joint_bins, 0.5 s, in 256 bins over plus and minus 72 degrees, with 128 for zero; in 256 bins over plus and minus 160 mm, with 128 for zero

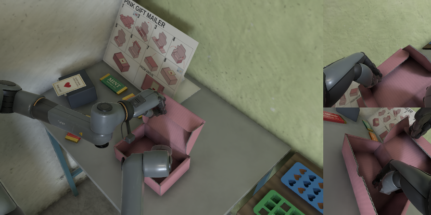R joints 17 26 -38 107 27 -66 8, 534 -50 18, 0 -1 -100, 76 65 -1, 0, tips 14 45 122, 24 49 124, 6 53 124, -13 51 121. L joints 39 39 -62 107 -18 -65 82, 627 30 173, 57 -4 -82, -82 6 -57, 0, tips 15 -41 123, 24 -49 124, 6 -49 124, -13 -51 121. Torso joints 668. Base. Camera 138 -507 1024, 44 49 -75, 74 -68 0

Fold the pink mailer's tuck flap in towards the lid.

128 128 128 128 128 128 128 0 128 128 128 128 128 128 128 128 128 128 128 128 129 126 128 122 127 132 129 0 128 124 126 128 131 127 128 130 127 128 129 127 128 128 128 128
